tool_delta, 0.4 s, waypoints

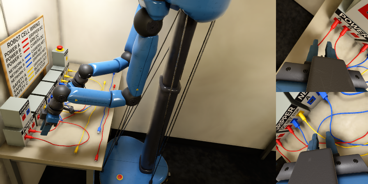R -292 778 939, -46 89 2, 49 24 83, 22. L -332 779 683, -37 91 -17, -40 0 92, 22. Base. Camera 1711, 9 58 81, 99 -15 0

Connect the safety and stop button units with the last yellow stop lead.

R521642479472510538500 L442479480518500460500 B500500500
